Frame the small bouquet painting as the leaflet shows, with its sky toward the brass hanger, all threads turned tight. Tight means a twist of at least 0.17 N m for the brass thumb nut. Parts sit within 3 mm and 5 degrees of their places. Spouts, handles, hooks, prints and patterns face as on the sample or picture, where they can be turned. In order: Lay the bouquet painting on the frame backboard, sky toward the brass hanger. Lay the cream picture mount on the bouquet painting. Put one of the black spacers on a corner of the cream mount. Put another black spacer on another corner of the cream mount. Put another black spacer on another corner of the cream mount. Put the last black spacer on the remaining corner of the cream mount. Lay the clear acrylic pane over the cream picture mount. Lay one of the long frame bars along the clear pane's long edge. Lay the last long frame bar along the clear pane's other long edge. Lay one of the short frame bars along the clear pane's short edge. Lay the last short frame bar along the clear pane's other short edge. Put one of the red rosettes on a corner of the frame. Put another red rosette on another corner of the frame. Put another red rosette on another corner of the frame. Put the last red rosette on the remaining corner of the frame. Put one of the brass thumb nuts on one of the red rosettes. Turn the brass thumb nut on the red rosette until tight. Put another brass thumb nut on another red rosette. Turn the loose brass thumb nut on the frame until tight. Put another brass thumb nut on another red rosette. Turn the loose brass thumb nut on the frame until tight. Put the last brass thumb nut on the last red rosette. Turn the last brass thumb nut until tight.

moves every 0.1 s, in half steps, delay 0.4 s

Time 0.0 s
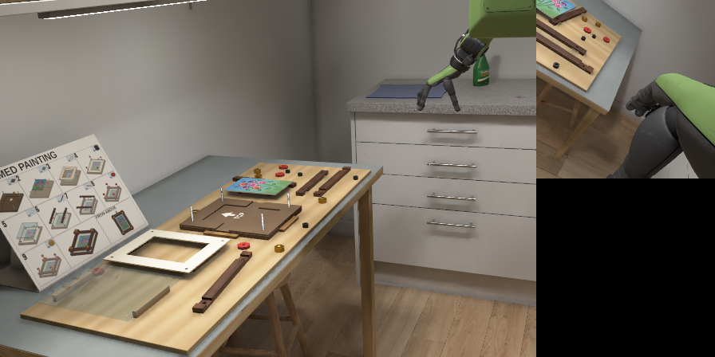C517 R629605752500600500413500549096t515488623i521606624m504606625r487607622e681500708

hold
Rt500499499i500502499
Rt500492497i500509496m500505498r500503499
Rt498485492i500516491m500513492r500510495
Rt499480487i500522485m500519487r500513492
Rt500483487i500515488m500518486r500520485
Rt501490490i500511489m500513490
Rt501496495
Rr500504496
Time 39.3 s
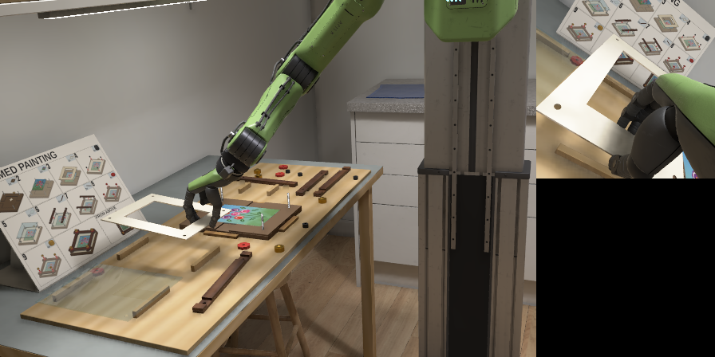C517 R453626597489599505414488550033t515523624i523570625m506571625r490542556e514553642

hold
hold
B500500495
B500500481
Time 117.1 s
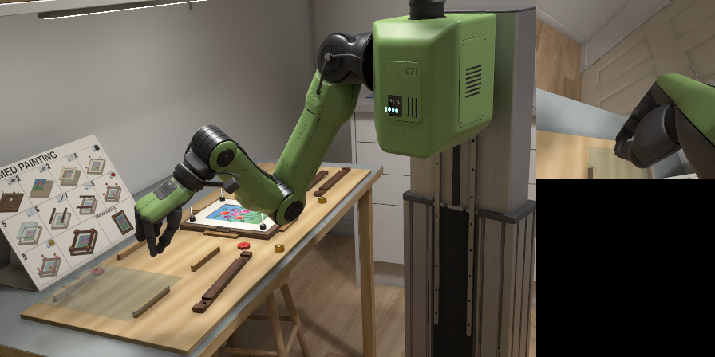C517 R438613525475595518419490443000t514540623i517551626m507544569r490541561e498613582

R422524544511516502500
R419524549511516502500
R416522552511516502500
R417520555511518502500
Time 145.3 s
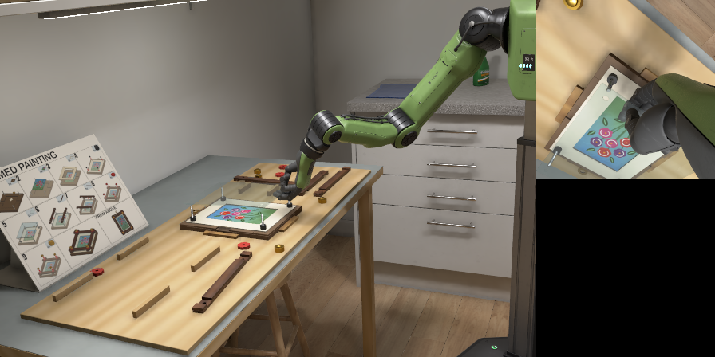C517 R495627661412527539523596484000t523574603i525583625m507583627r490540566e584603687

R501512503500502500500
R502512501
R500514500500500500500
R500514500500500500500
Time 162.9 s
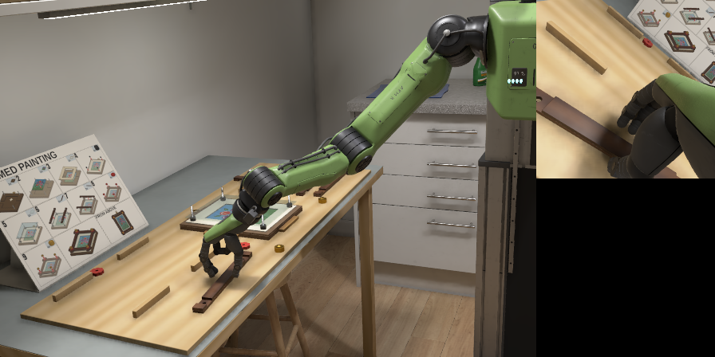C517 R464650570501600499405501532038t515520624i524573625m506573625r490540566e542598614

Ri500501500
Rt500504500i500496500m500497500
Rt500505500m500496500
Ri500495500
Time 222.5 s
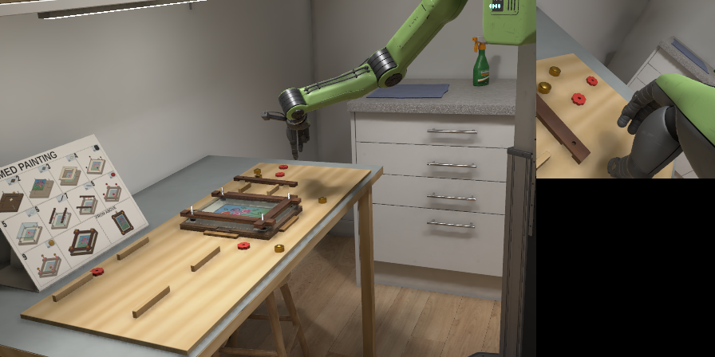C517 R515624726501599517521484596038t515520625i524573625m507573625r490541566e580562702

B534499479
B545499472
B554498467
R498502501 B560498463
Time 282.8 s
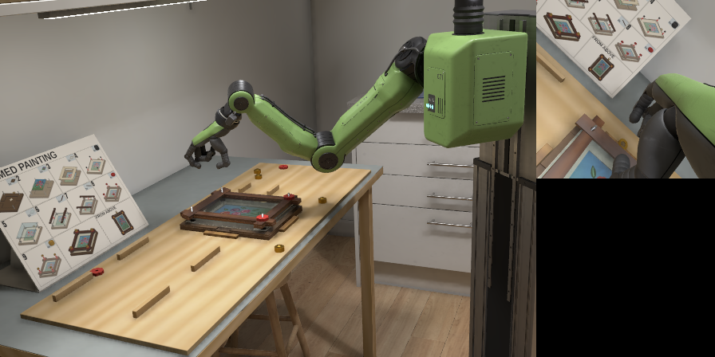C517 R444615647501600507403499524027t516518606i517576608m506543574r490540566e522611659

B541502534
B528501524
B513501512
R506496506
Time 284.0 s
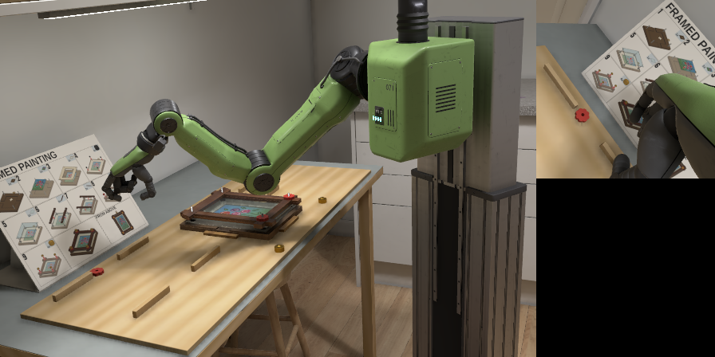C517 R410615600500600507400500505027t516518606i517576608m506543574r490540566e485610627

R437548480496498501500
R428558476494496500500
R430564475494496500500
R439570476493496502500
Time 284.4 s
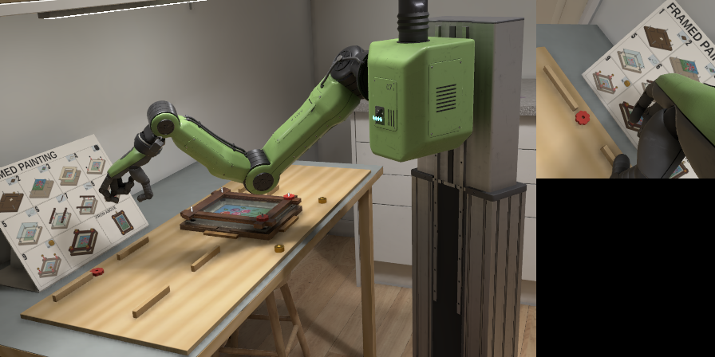C517 R406618599500600506400500505027t516518606i517576608m506543574r490540566e484609626

R452576479495496502500
R466578482495496502500
R481570489
R493556495499498502500
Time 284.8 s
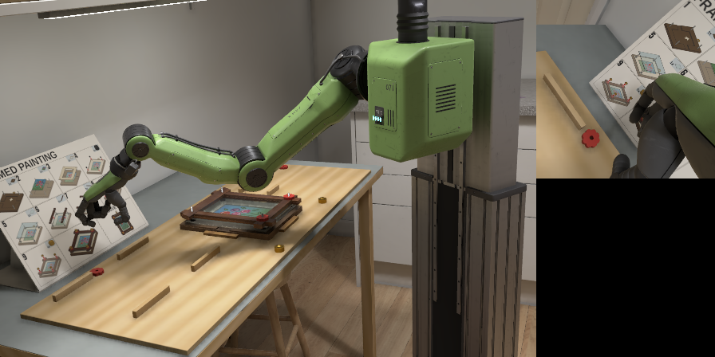C517 R392631594501600502400501502027t516518606i517576608m506543574r490540566e481605620

R500532500499498502500
hold
R500500500
hold
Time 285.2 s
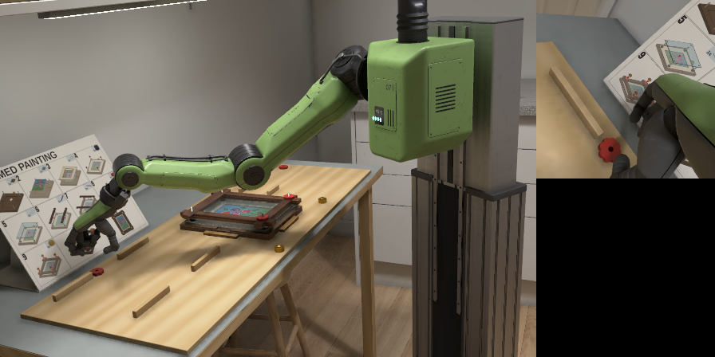C517 R387646591501600500400501500027t516518606i517576608m506543574r490540566e480604617

R500502500
R497518501
R496536505500498500500
R497538503
R497530501
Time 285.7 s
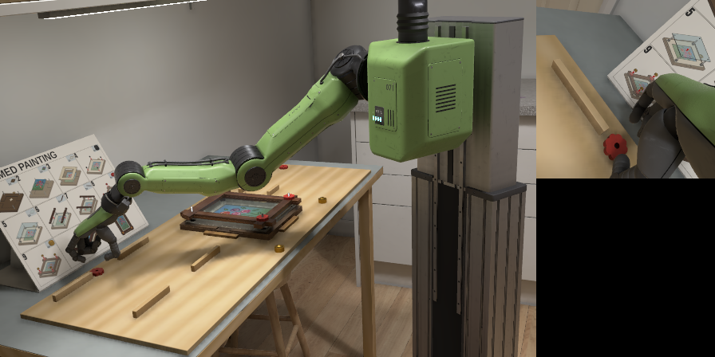C517 R387648591500600500400500499027t516518606i517576608m506543574r490540566e480604617

R499516502
hold
R500500500
hold
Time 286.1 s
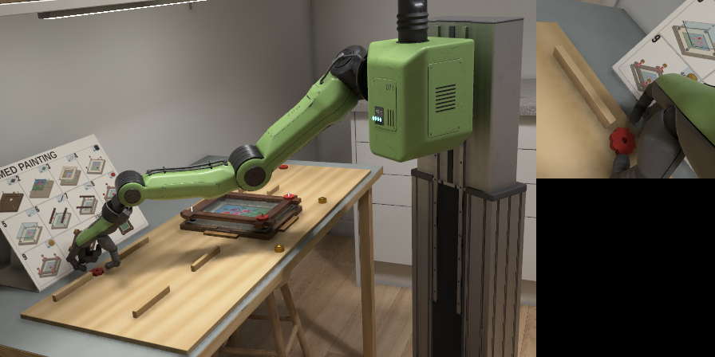C517 R386655592500600500400500499027t516518606i517576608m506543574r490540566e480604617

Rt501504500i500496500
R500500500t501505500i500495500
Ri500495500
Ri500495500
Ri501495500
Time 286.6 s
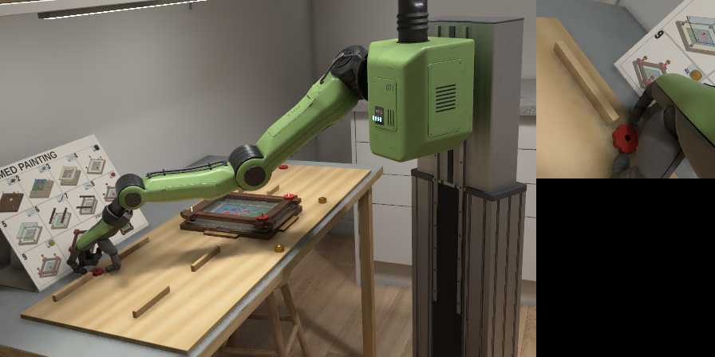C517 R386656592500600500400500499026t516519606i517576608m506543574r490540566e480604617

Rt500501500i501495500
Rt499496500i500495500
Rt500500499i500499499
Rt500504499i500498499m500500497r500500498
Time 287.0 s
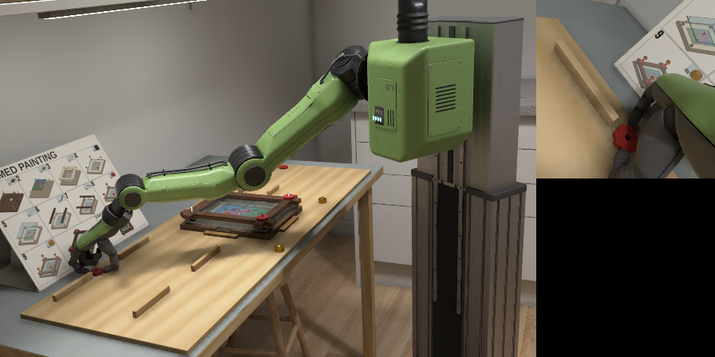C517 R386656592500600500400500499018t517523606i517569608m506543574r490540566e480604617

Rr500500497
R500496500t500505499i500497499m500500497
R500478500i501496499m500500497r500500497
R503458499500502500500m500500497r500500497
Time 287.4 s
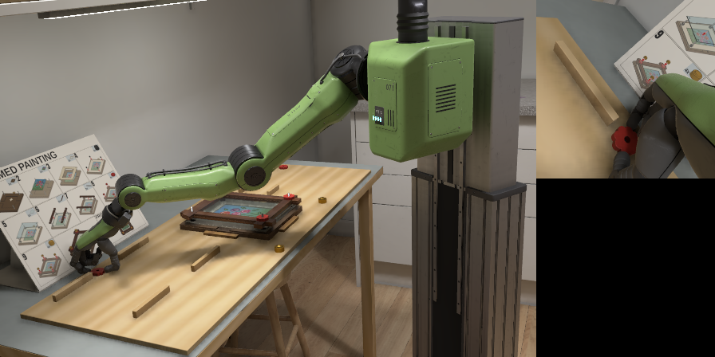C517 R386656592500600500400500499018t517522606i517566607m506544574r490540566e480604617

R510442489500500500500i501495498m500500497
R521434478500498500500m500500497r500500497
R534430470501494498500
R545428469501494498500t500502499m500500497r500501498
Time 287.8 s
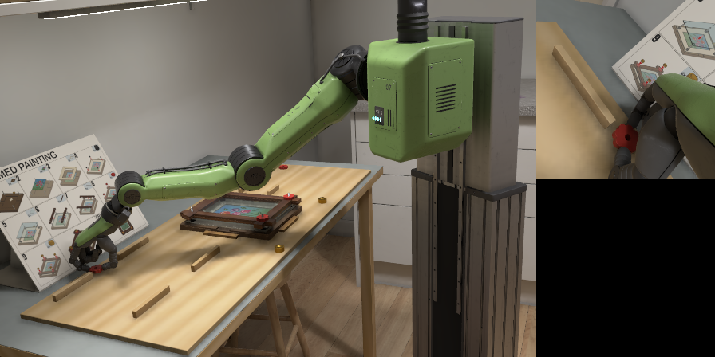C517 R386651592500600500400500499016t517525606i517567608m506544570r490540562e480604617

R551428471500494500500
R551436476500494500500
R545450482501494498500m500501499r500501499
R534464487501496498500
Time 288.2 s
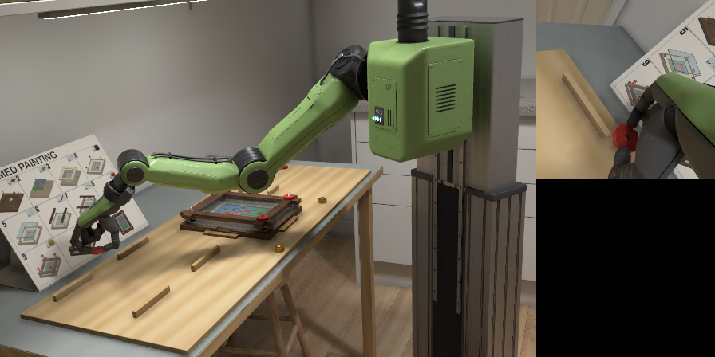C517 R393636587500600500400500496015t517525606i517567608m506544567r490540559e482607617

R520482492
hold
hold
hold
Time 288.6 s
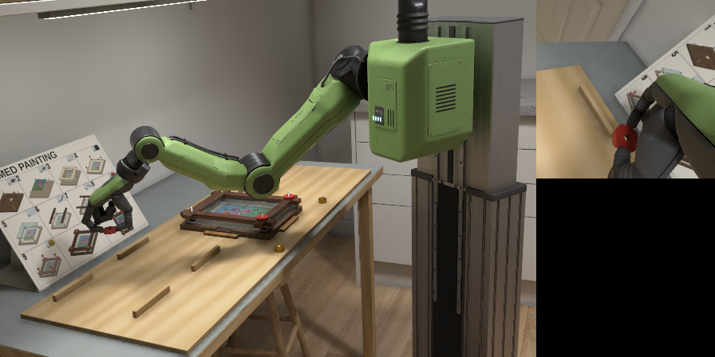C517 R402625583500600500400500492016t517525607i517567608m506544565r490542558e485609616

B499500499
B497500493
B493500481
R501500503 B488500468
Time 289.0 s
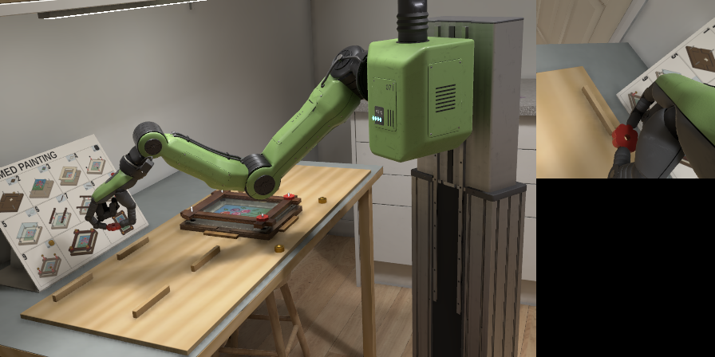C517 R403624583500600500400500492016t517525607i517567608m506545564r490542558e485609616

R503498505 B484501457
B480501449
R501498502 B477501442
B475501437
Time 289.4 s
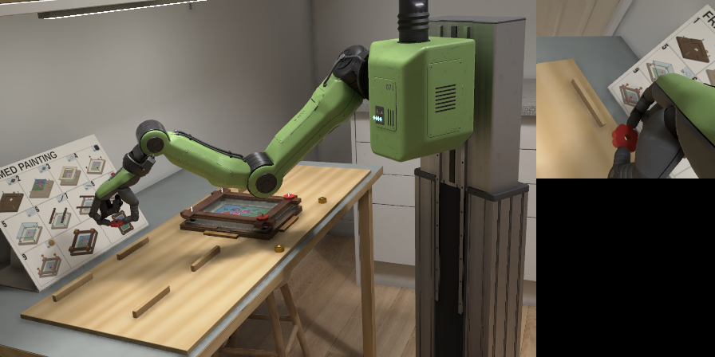C517 R404625595500600500400500498016t517525607i517567608m506545564r490542558e489609623

B475501433
B475501432
B475501434
B477501439
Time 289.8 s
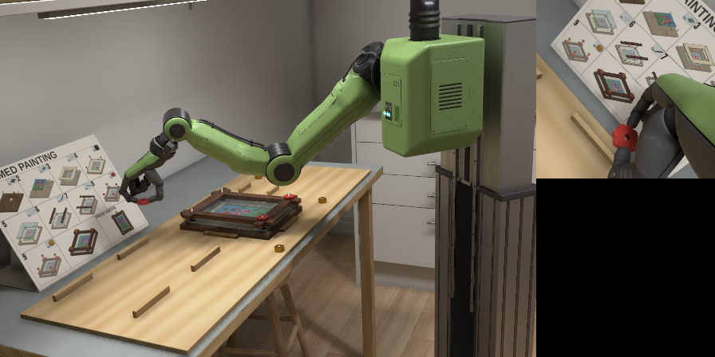C517 R416624634500600500402500518016t517525607i517567608m506545564r490542558e504609645

B480501446
B484500455
B488500466
R498502498 B493500477
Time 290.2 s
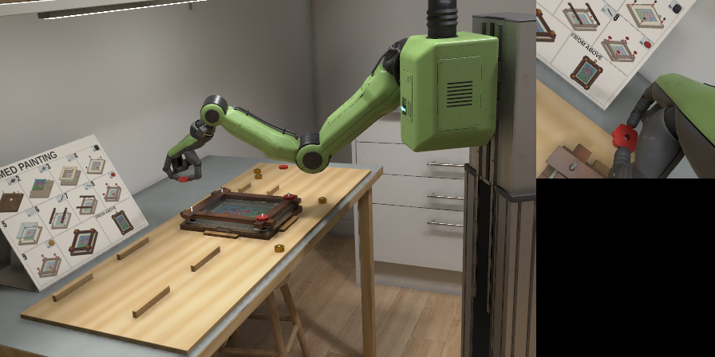C517 R438624673500600500407500538016t517525607i517567608m506545564r490542558e526609665

hold
R497502497
hold
R500500500
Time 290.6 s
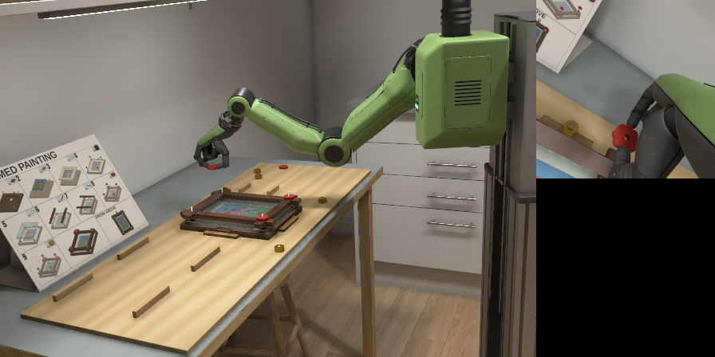C517 R452624690500600500412500547016t517525607i517567608m506545564r490542558e539609673

hold
hold
hold
hold
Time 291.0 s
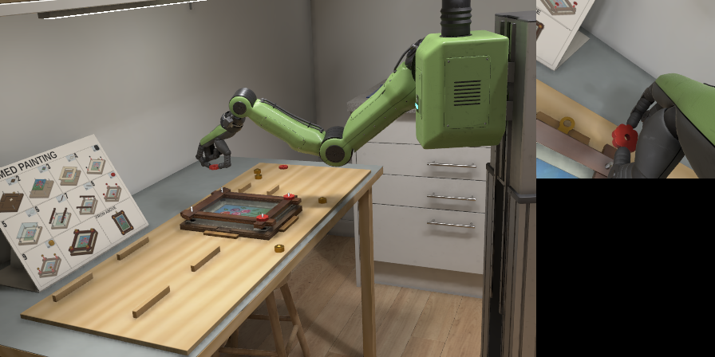C517 R452625690500600500412500548016t517525607i517567608m506545564r490542558e539609673

R503516505500502500500
R509532510500504500500
R512544514500504500500
R510550514500504500500
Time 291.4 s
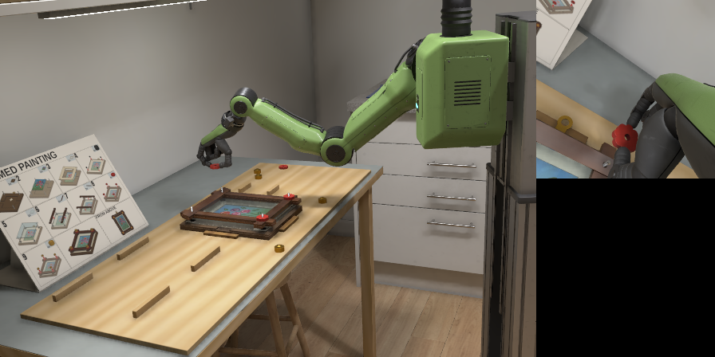C517 R452625691500600500412500548016t517525607i517567608m506545564r490542558e539610674

R507546511
R505536505
R502518501
hold
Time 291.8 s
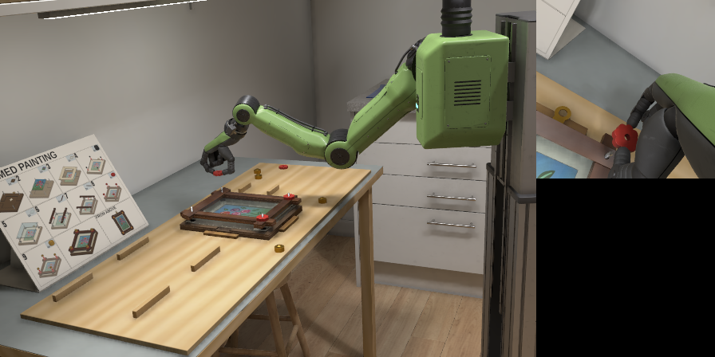C517 R454633693500600500414500550016t517525607i517567608m506545564r490542558e543613675

hold
R500506500
R500514500
R502516500
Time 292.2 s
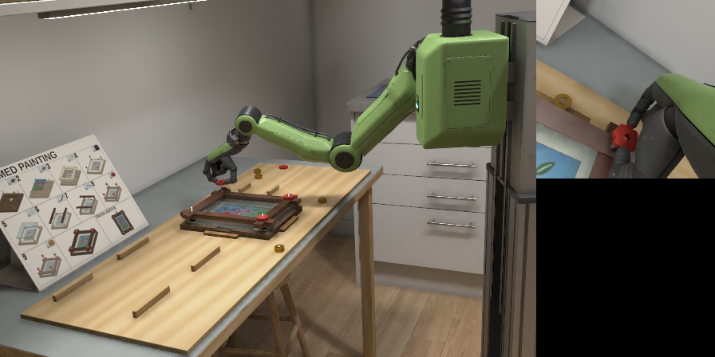C517 R455638694500600500414500551016t517525607i517567608m506545564r490542558e545614675

R500514500
hold
hold
hold
R500512500500498500500
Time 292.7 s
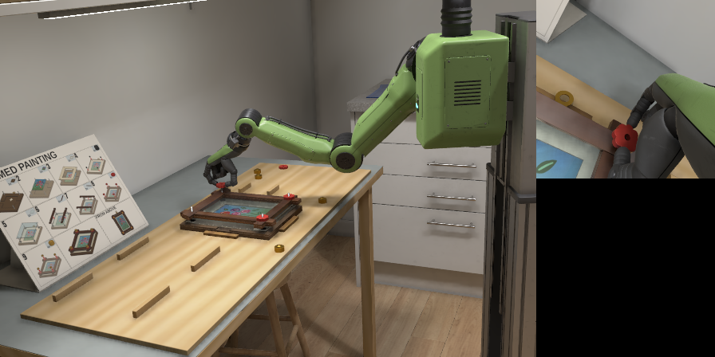C517 R455641694500600500414500551016t517525607i517567608m506545564r490542558e546615675

R500522500502496500500
R500518500504492499500
R500508500505490497500
hold
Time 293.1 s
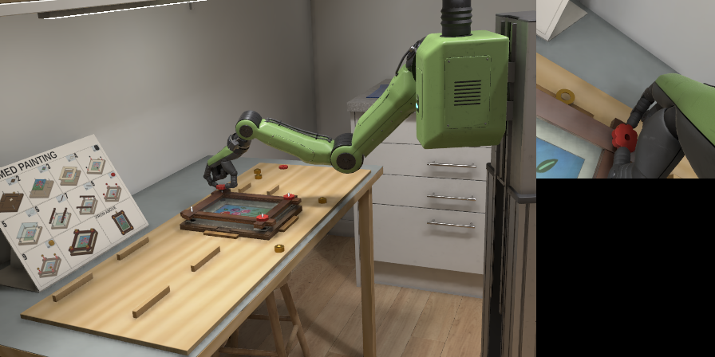C517 R455642694500600500414500551016t517525607i517567608m506545564r490542558e546616674

R500500500502498500500
hold
hold
Rt499501499i500497499
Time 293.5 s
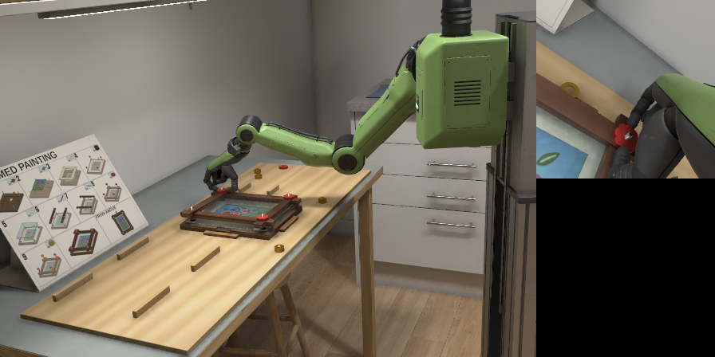C517 R455645694502600503411500546016t518525607i517567608m506545564r490542558e546616674

Rt499500500i500499500
Rt500498500i500502500
Rt500497500i500503500
Rt500496500i500504500
Rt499493500i499507499m500499502r500499502
Rt499495500i499506500m500499505r500499505
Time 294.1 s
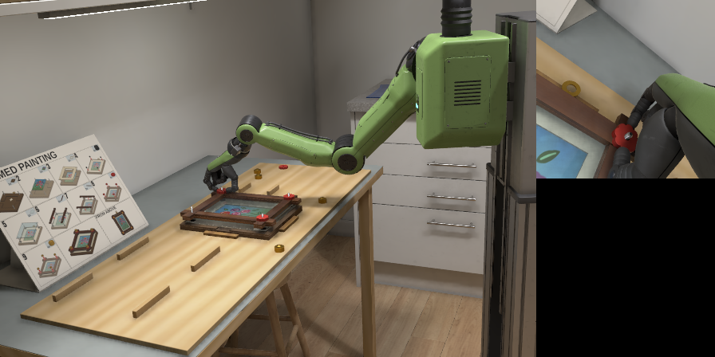C517 R455645694502600504411500545017t517524607i517568608m506545564r490542558e546616674

Ri499505500m500500506r500499506
Rt499500500m500500506r500499505
Ri500501500m500500505r500499504
R500486500
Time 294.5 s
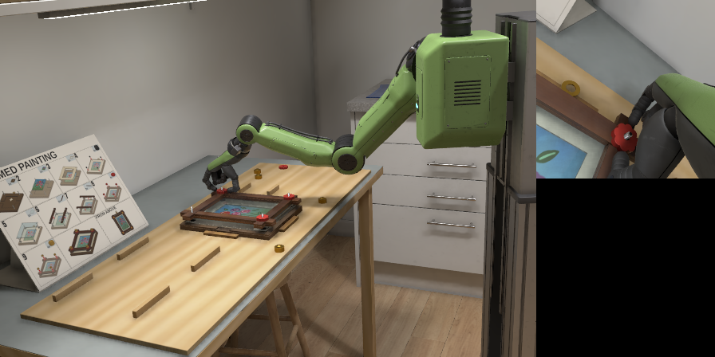C517 R455645694502600504411500545026t517518607i517575607m506544567r490541560e547616674

R500462500m500500502
R507456519500508498500i500499500
R517472555499522496500
R526488584499530496500
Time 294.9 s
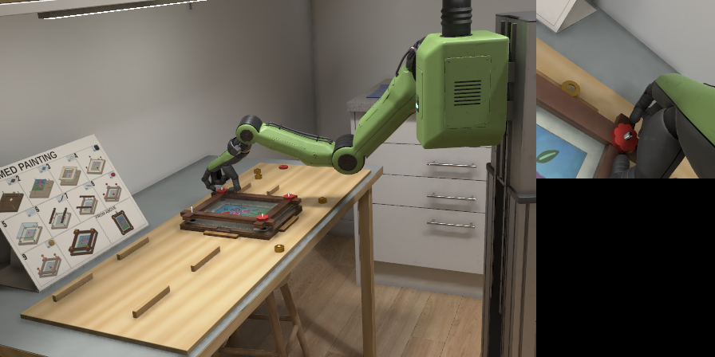C517 R455644694502600504411500545027t516518607i516576608m506544573r490540566e546616674

R534498597499534496500
R536502598500536498500
R536500598501536498500
R538500598501536498500
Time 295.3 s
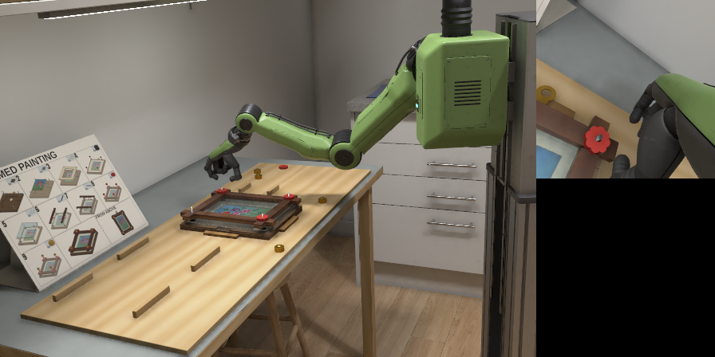C517 R458637705504600503418502557027t516518607i516576608m506544574r490540566e546613680

R540500597502536500500
R540502597502536501500
R540502597500536502500
R541500595500536502500
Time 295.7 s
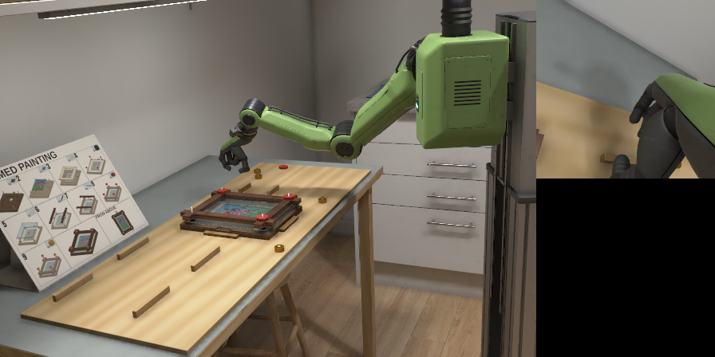C517 R466638726507600501436503577027t516518607i516576608m506544574r490540566e548608690

R545500594501534504500
R545500594503534505500
R547500592501534506500
R543500578501530506500
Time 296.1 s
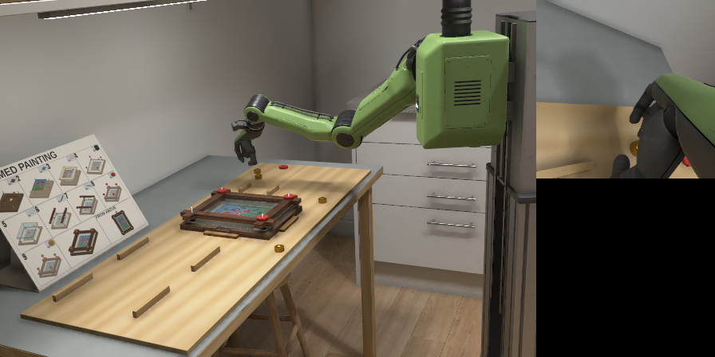C517 R474638746506600500459503591027t516518607i516576608m506544574r490540566e551603699

R535500559501522504500
R523500538500514502500
hold
hold
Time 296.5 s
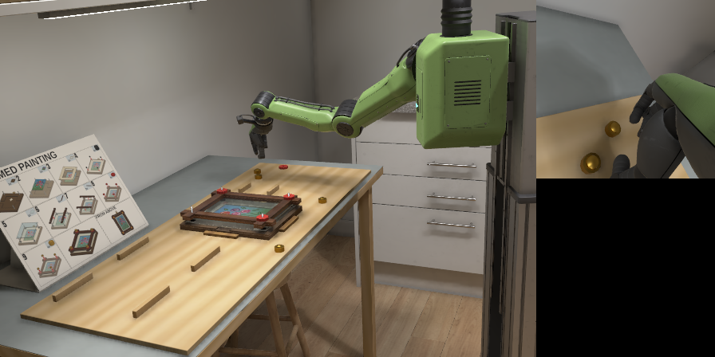C517 R483638766501600500483501599027t516518607i516576608m506544574r490540566e552596706

R501500498
R502500500
hold
B500500499
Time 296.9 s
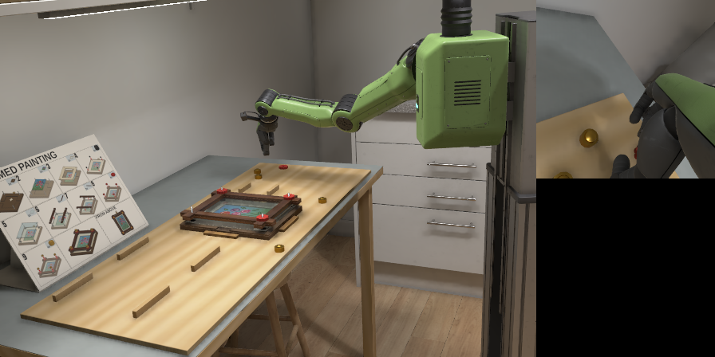C517 R486638771500600499489501599027t516518607i516576608m506544574r490540566e553595707

B500500490
B500500475
R502500501 B500500464
B500500468
B500500484
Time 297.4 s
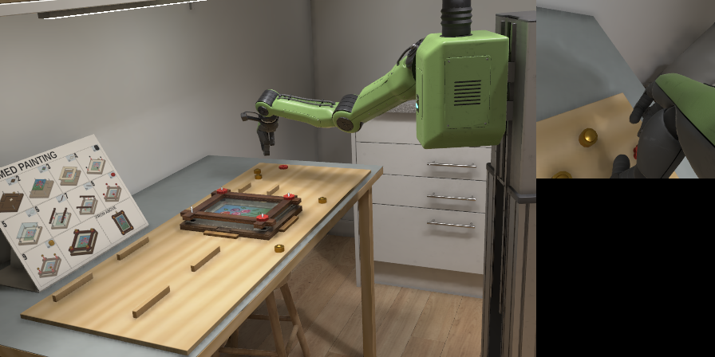C517 R488639772500600500490500599027t516518607i516576608m506544574r490540566e554595708

R494498496
hold
hold
hold
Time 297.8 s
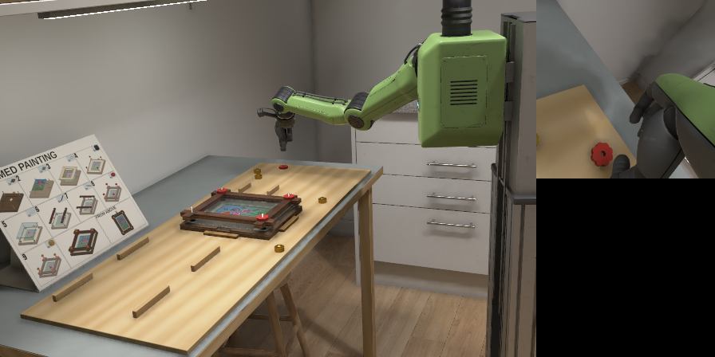C517 R503639782500600500498500600027t516518607i516576608m506544574r490540566e563595713

R503500501
hold
hold
R500518500500498500500
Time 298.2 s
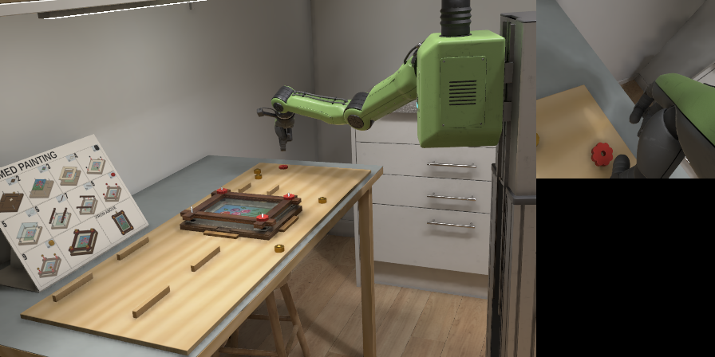C517 R501638781500600500498500600027t516518607i516576608m506544574r490540566e562595712

R500538500500496500500
R500546500500494500500
R499538498
R499522498
